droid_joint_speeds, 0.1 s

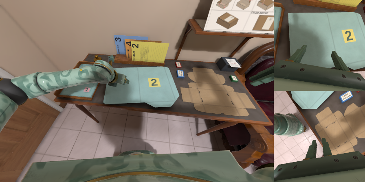R joints 36 107 -29 103 -91 93 -84, 377 -500 294, 13 23 -96, 87 -50 0, 19. L joints 79 34 -86 113 66 -85 -92, 532 75 158, 54 -21 -81, -34 -94 1, 81. Torso joints 307. Base. Head -3 54. Camera 150 -4 573, 58 -3 -81, -5 -100 0

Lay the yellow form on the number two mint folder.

[-0.02, -0.01, 0.04, 0.02, -0.02, 0.02, 0.03, 0.83, -0.01, 0.02, 0.00, 0.00, 0.00, 0.03, -0.03, 0.26, 0.000, 0.084, 0.043, 0.17, 0.00, 0.00]
